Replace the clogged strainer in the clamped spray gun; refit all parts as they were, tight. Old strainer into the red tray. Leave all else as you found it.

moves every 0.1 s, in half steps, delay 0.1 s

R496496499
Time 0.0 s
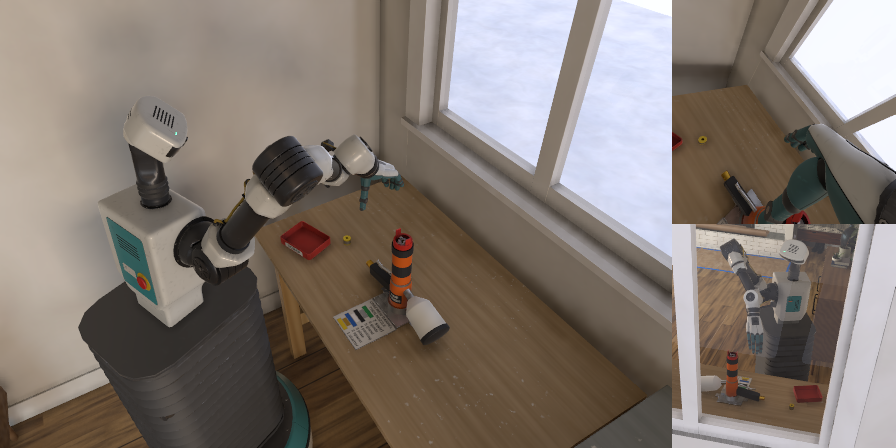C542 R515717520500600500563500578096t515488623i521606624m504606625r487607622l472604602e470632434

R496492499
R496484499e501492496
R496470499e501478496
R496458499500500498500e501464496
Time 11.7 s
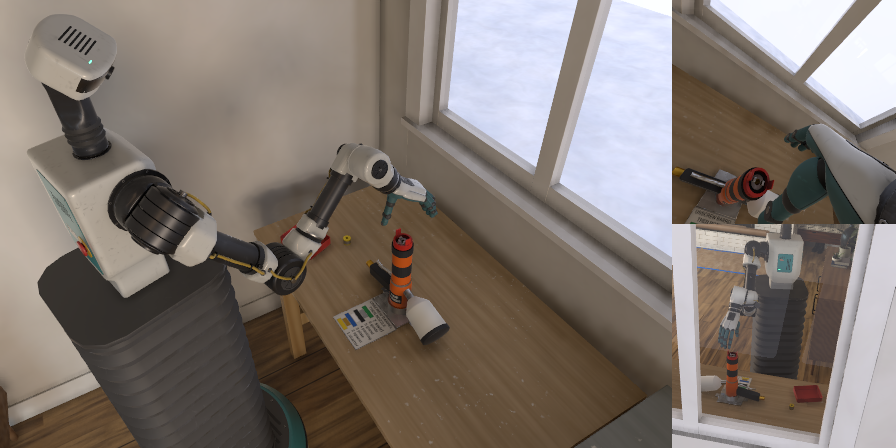C542 R532715496500600500592500538096t515488623i521606624m504606625r487607622l472604602e455713452

R494522498500498500500t500504501i500496501m500495500r500495500l500497502
R492550498t500512501i500488501m500488500r500488500l500491505
R492578498i500487501m500488500r500488500
R494588500t500505500i500496500m500495500r500495500l501496502
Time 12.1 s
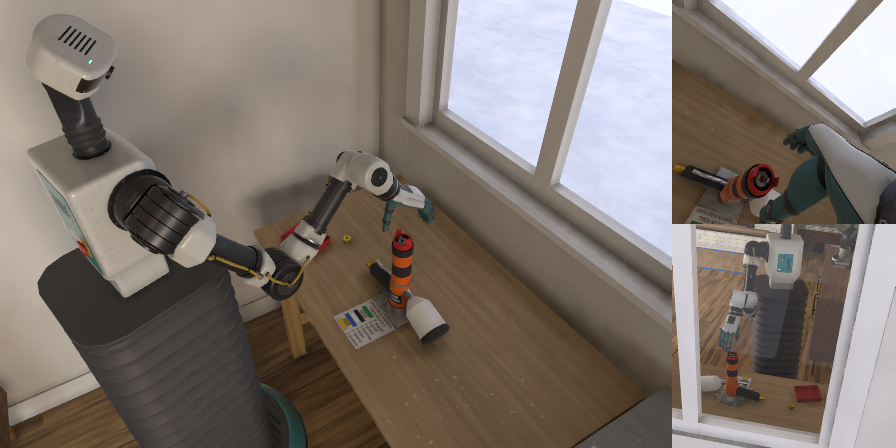C542 R531721496500600500592500539085t515496624i521596626m504598625r488598622l472598606e454715450

R494596500t500502500i500501500r500496500l501496501
R496594500t500512501i500494500m500497500
R496584500t500503500i500497500l500499501
R498566500t500515500i500494501m500495500
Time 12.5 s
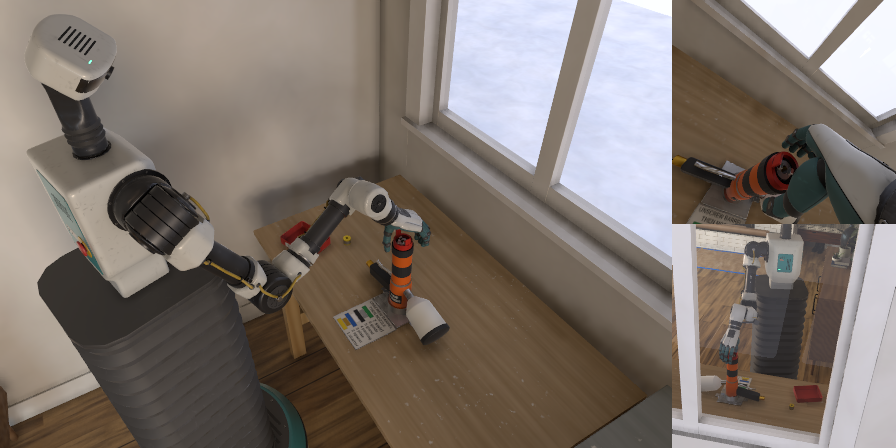C542 R531741496500600500592500539072t515505625i521591626m504593625r488592622l473593607e447720445

R498538500t500496500i500501500m500499500
hold
R496500500t500492499
hold
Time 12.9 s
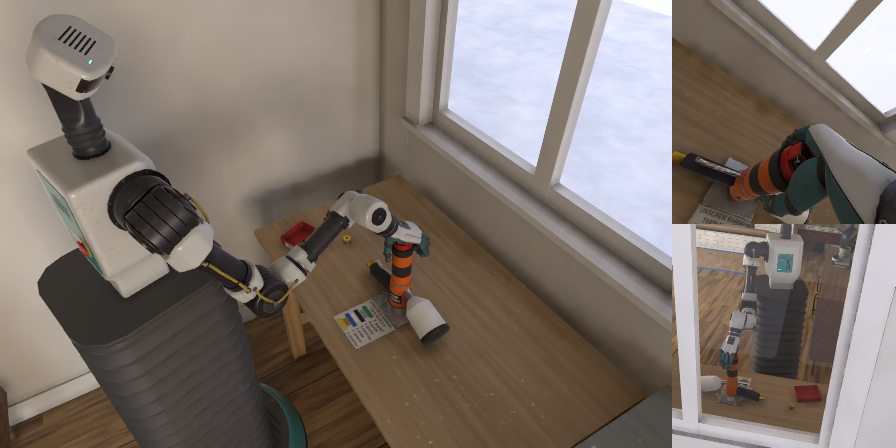C542 R531748496500600500592500539072t515504625i521591626m504591625r488592622l472594607e445721443

hold
hold
hold
R498496500498500500500t500513500i500490500m500488500r500488500l500483502
Rt500514500
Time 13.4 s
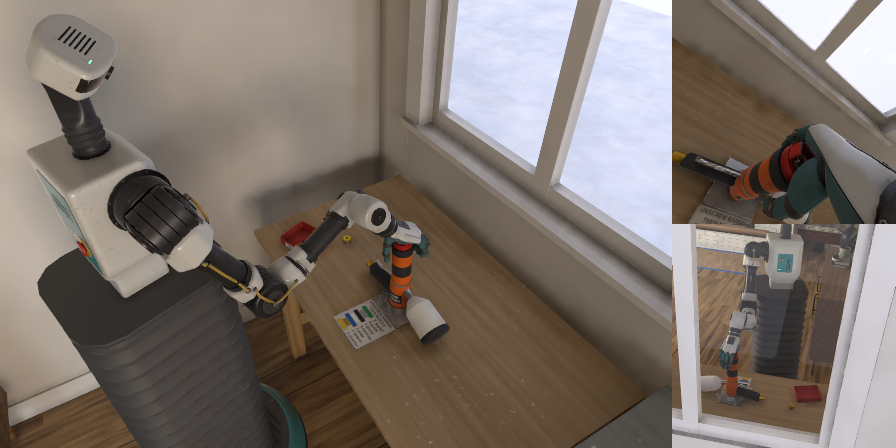C542 R531748496500600500592500539073t515503624i521590626m504591625r488591622l472593608e445721443

Rt500513500i500490500m500488500r500488500l500487500
Rt500510500i500489500m500488500r500488500
Rt500498500m500496500r500493500l500499500
Rt501519497i500492498m500496498r500498500l500501500
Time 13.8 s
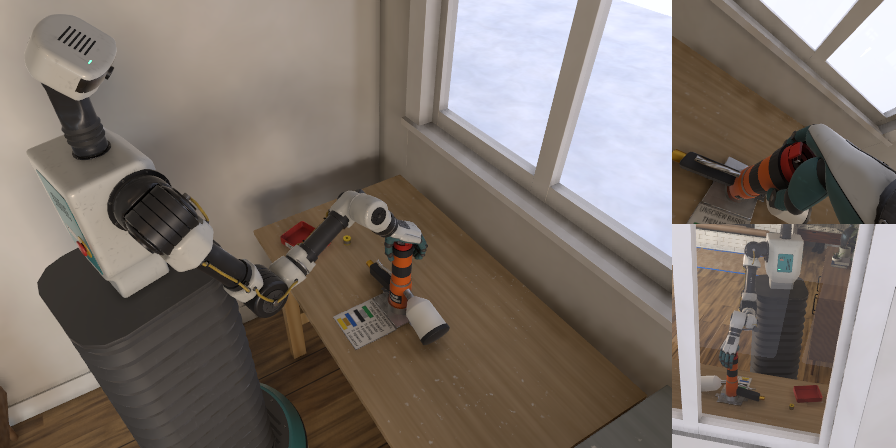C542 R531748495500600499592500539048t515514625i521578626m504577626r488574622l472576609e445721443

Rt504541487i499482495m500491496
R496496500t506555476i499474492m500487495
R498494502500496498500t506552478m501486496r500501500
R500494502500492498500t506553476i499468491m501480495r500496500l500495500
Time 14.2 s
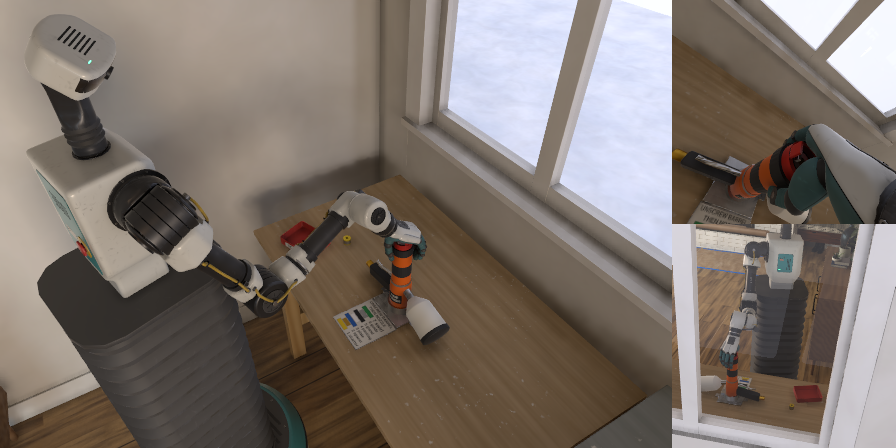C542 R530748495500600499592501539045t515518624i521578625m503578625r488574622l472577609e445721443

R502494502500480498500
R500494502502464500500i499467490
R500496504502444500500t503553475
R498496504500420500500
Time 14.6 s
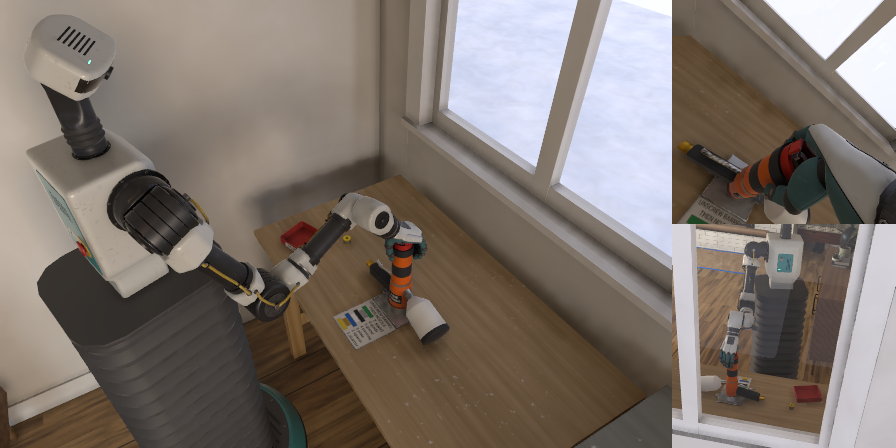C542 R531748495500600499584501554044t521518624i520578625m503576625r488570622l472572609e446721440

R496494504500404500500
R496496504502398500500t497551476m502483494
R496496502502398502500t498551477i500468491
R496496502502400502500t500549478i499470491
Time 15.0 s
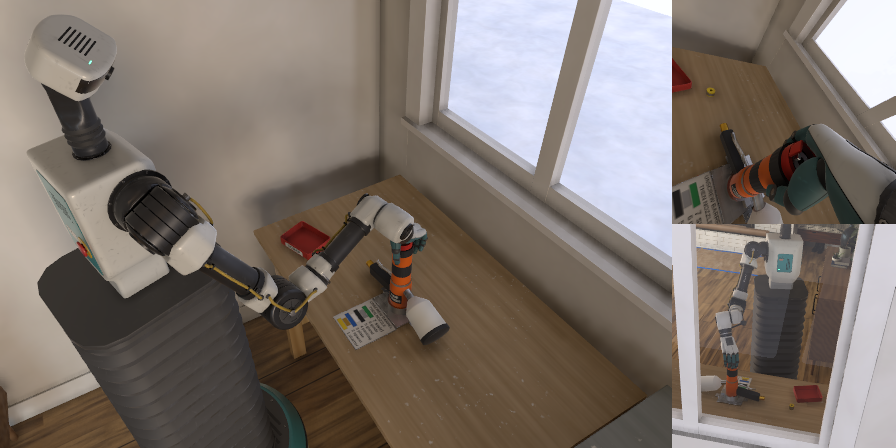C542 R531748495501600499536501593044t516518624i521578625m503577626r488570622l472572609e457718432

R498496500500398502500t502548480i499471492
R500496500500400500500t504547480
R500496500500406500500
R500496500500416500500
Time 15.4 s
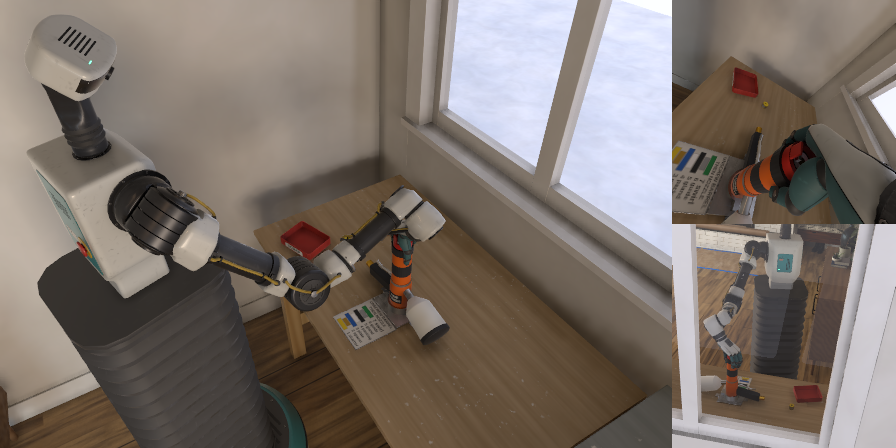C542 R531748495501600499469501595045t513518624i523578625m504578625r488570622l472572609e470708436

R498496500500424502500
R498496500500434500500
R498496500498448500500
R496494500498468500500t506547480i497471492
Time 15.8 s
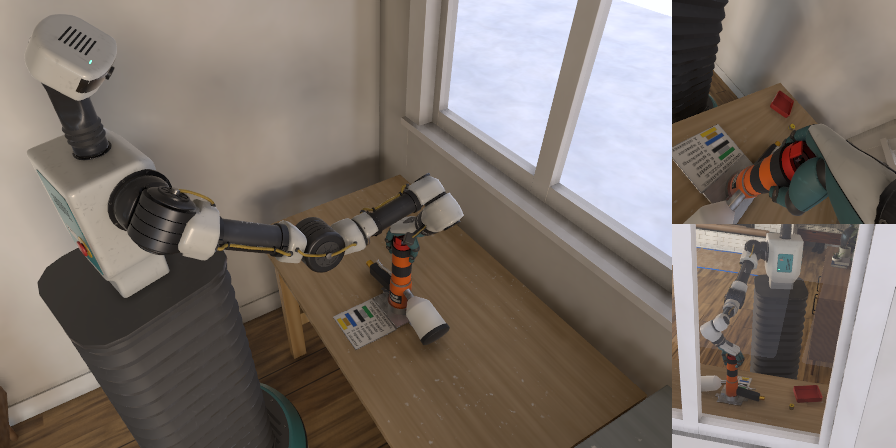C542 R531748495500600500427500569045t513518624i523578625m504578625r488570622l472572609e478692449

hold
hold
hold
Rt504533490i499480496m501487497
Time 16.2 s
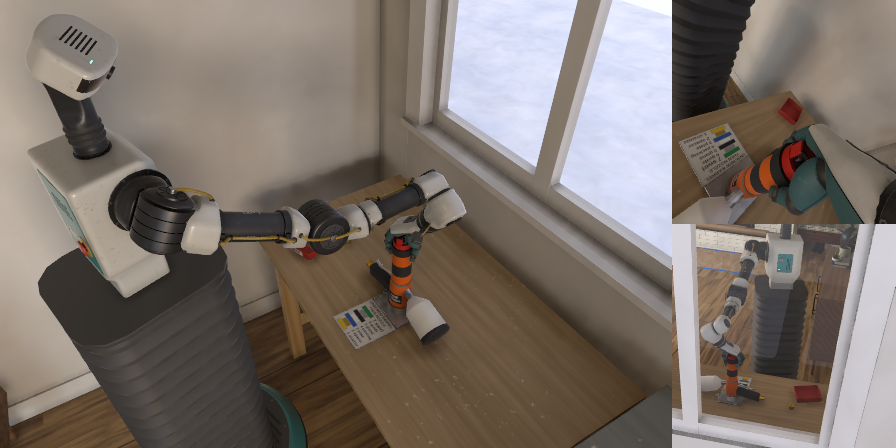C542 R531748495500600500421500561045t514518624i522578625m504578625r488570622l472572609e481684454

Rt501508499i500495500m500497500
Rt500499500i500501500m500501500r500502500l500502500
Rt500497500i500503500m500503500r500504500l500504500
Rt500493499i500506499m500506499r500509500l500509500
Rt501482499i499517499m500517499r500519500l500519499
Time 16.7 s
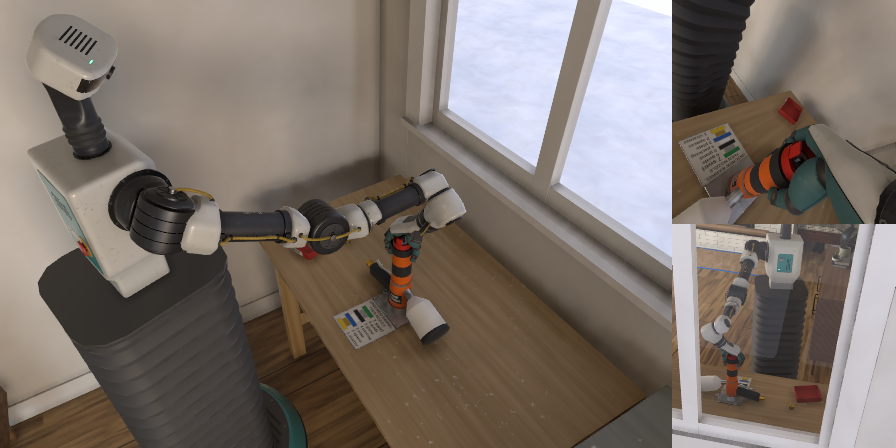C542 R531748495500600500421500561050t514515624i522581626m504580626r488572622l472574609e481684455

Rt501486500i499513500m500511500
Rt501494500i499503500m500503500
R494492500
R494478500t500502500i500496500
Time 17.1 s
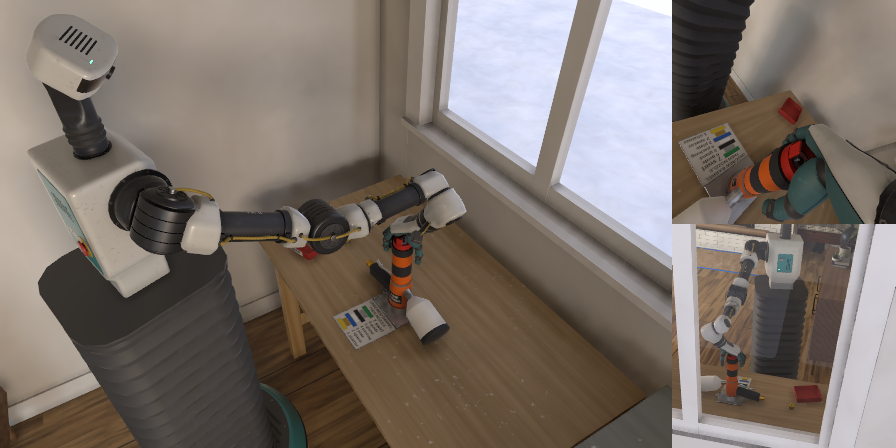C542 R531748495500600500421500561078t515501624i521594625m504593625r487590622l472593608e481684455

R494464500
R496456498
R494462500500506500500
R496474500500522500500
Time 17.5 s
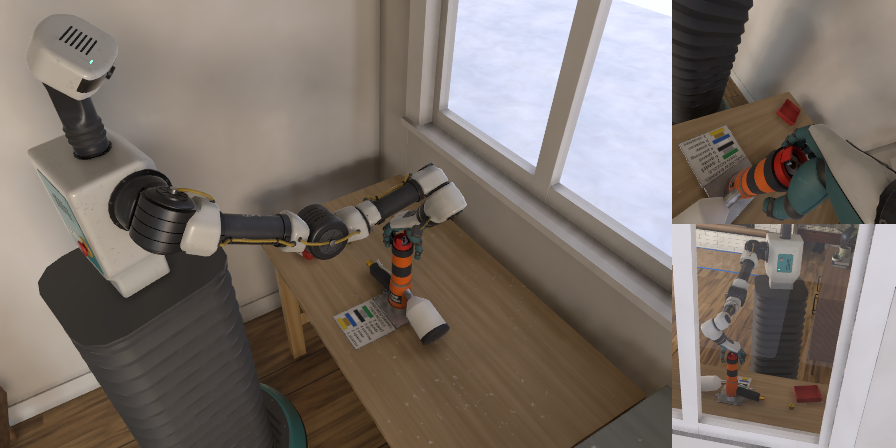C542 R531743495500600499421500561073t515503624i521590625m504591625r487591622l472593608e480687453

R496490500500544500500
R496496498500568500500
R496498500500582500500
R496496500500596500500
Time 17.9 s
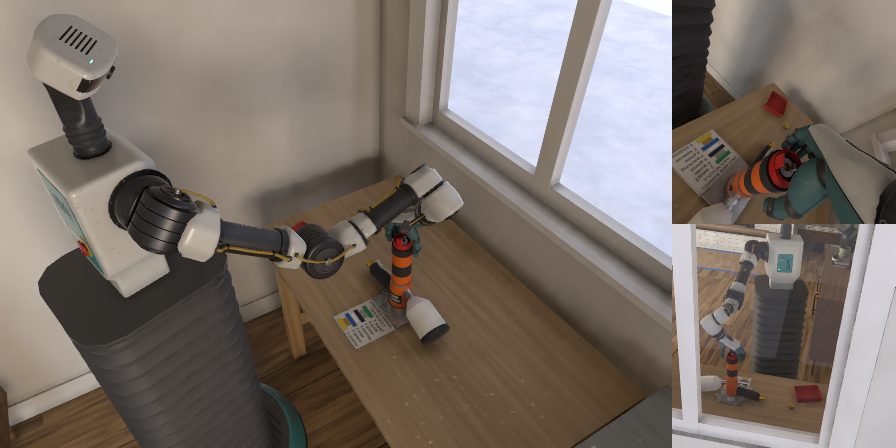C542 R531740495500600499440501580073t515503624i521590625m504591625r487591622l472593608e477697444

R496496502500608498500
R496496502500618498500
R496496504502618498500
R498496504502618498500
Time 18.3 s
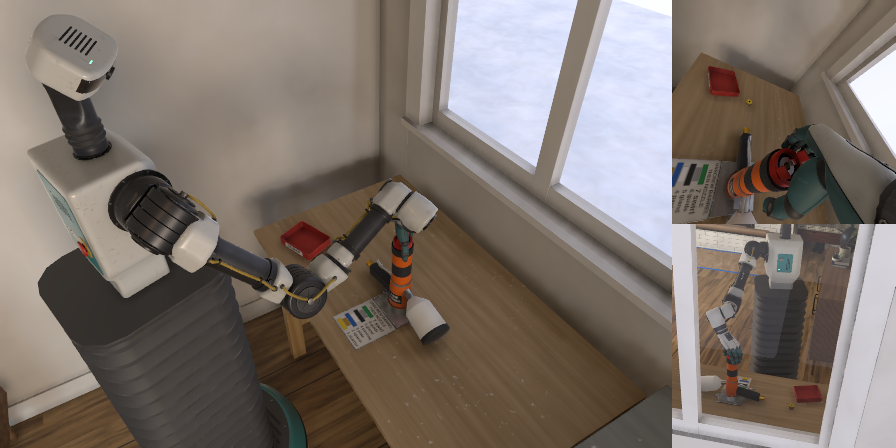C542 R531740495500600498508502600073t515503624i521590625m504591625r487591622l472593608e466712432

R500496502500620498500
R500496502500618500500
R498498502500620500500
R498498502498620500500
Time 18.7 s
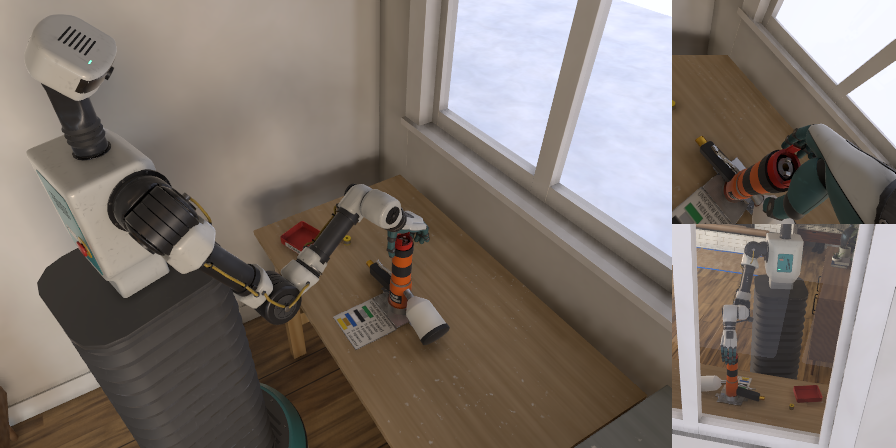C542 R531740495500600500578500563073t515503624i521590625m504591625r487591622l472593608e451720438

R498496504498620500500
R498496504496620500500
R498496504496620500500
R498496502496618500500
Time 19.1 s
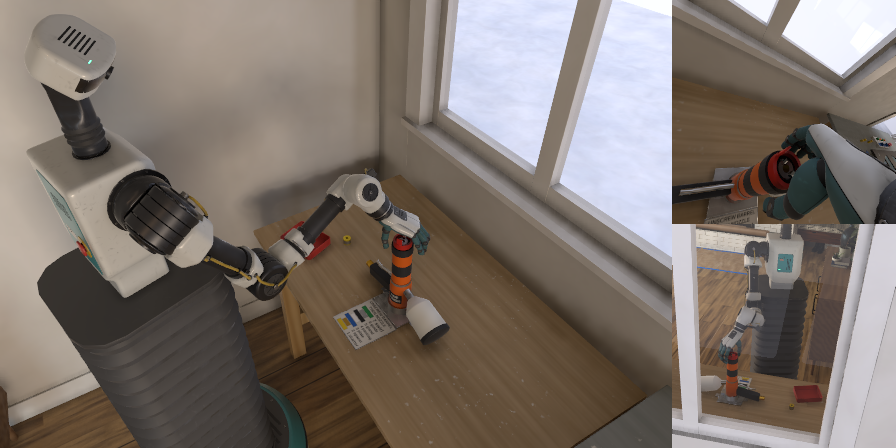C542 R531740495499600501599501486073t515503624i521590625m504591625r487591622l472593608e444717455

R500496502498618498500
R498494500498600498500
R496494500498572500500
R496494500498540500500
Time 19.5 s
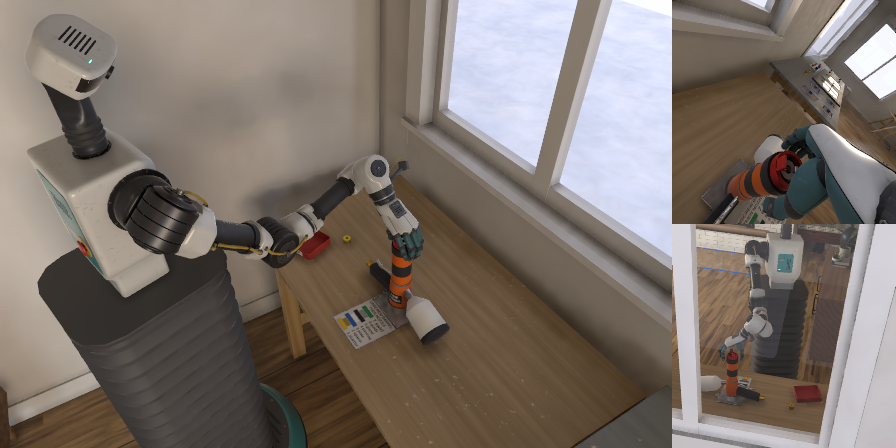C542 R532740496501600500561500421073t515503624i521590625m504591625r487591622l472593608e452705468

hold
R496494500500504500500
R496496500
hold
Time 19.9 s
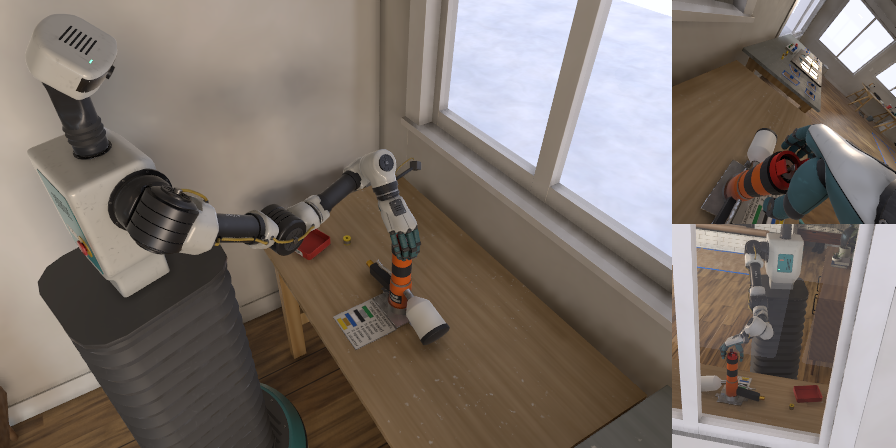C542 R531740496500600499545499411073t515503624i521590625m504591625r487591622l472593608e455700470

hold
Rt500503500i500499500m500499500r500499500l500499500
R498498500500496500500t500514500i500488500m500488500r500489500l500488501
R498498500502494500500i500488500l500486501
Rt500512500i500488500m500488500r500489500l500487500
